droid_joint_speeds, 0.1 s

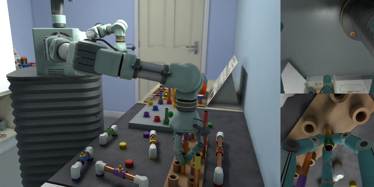R joints 91 71 -105 64 -111 92 -21, 460 -617 70, 0 0 -100, -97 25 0, 14, tips 0 -13 146, 15 9 147, -13 7 146. L joints 112 68 -97 135 -113 115 -62, 334 302 217, 0 0 -100, 0 -100 0, 142, tips 0 82 147, 71 -41 147, -71 -41 147. Torso joints 325. Base. Camera 233 -1267 441, 14 96 -25, 99 -14 0

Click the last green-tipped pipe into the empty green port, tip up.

[0.00, -0.01, 0.00, -0.01, 0.01, 0.00, -0.01, 0.94, 0.000, 0.000, 0.000, 0.000, 0.000, 0.000, 0.000, 0.000, 0.000, 0.00, 0.00, 0.00, -0.01, 0.00, 0.00, 0.00, 0.00, 0.000, 0.000, 0.000, 0.000, 0.000, 0.000, 0.000, 0.000, 0.000, 0.000, 0.000, 0.000, 0.00]
